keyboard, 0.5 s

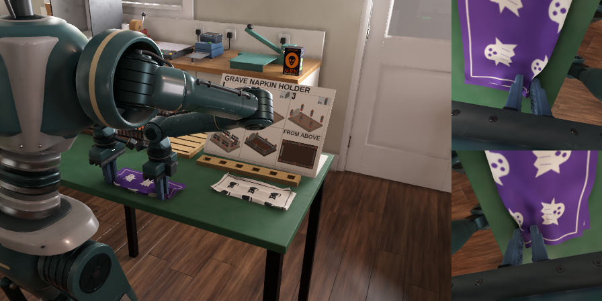R -171 621 1020, 2 100 3, 43 -3 90, 13. L -346 621 1106, 2 100 4, -43 4 -90, 14. Base. Camera 634, 1 42 91, 100 -2 0

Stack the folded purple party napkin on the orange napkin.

R> d2 w5 x6 L> d2 w4 x8
